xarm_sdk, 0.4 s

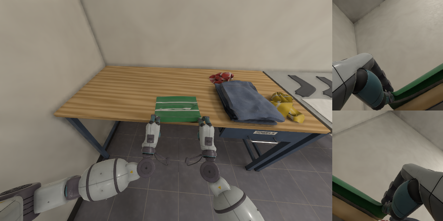R 654 -153 849, 98 0 -22, 22 0 98, 0, tips 19 40 153, 29 53 151, 6 56 153. L 646 94 845, 98 1 -22, -22 0 -98, 0, tips 20 -39 154, 28 -56 152, 7 -54 151. Base. Head 5 45. Camera 236 7 1327, 70 6 -71, 9 -100 0
right.set_servo_cartesian([654.0, -153.3, 849.1, 102.5, 0.2, 89.8])
right.set_gripper_position(0)
right.move_thumb(18.5, 40.3, 153.2)
right.move_index(29.0, 53.2, 151.4)
right.move_middle(6.3, 56.2, 152.6)
left.set_servo_cartesian([646.4, 93.6, 844.8, -102.8, -0.2, -89.6])
left.set_gripper_position(0)
left.move_thumb(20.4, -39.3, 153.6)
left.move_index(28.3, -56.2, 152.4)
left.move_middle(6.7, -54.4, 151.3)
base.move(0.0, 0.0, 0.0)
head.move(5.0, 45.0)

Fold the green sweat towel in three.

right.set_servo_cartesian([676.8, -151.0, 868.5, 112.6, 0.3, 89.9])
right.move_thumb(24.5, 71.4, 141.3)
right.move_index(28.7, 41.9, 145.7)
right.move_middle(6.6, 50.8, 149.8)
left.set_servo_cartesian([666.7, 95.4, 862.8, -113.2, -0.1, -89.8])
left.set_gripper_position(3)
left.move_thumb(24.6, -71.7, 141.6)
left.move_index(28.6, -42.1, 145.5)
left.move_middle(6.9, -50.7, 149.0)
base.move(-0.1, 0.0, 0.0)
